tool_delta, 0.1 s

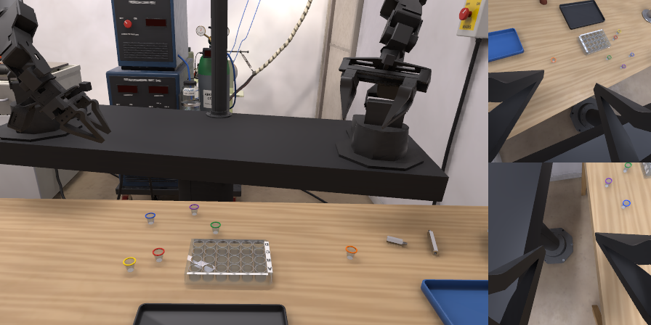R -290 242 683, 63 78 6, 17 -6 -98, 66. L 213 163 578, -39 76 -51, -82 -3 58, 66. Camera 364, 1 40 92, 100 -3 0

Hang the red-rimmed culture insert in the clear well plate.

L500500500500500500488
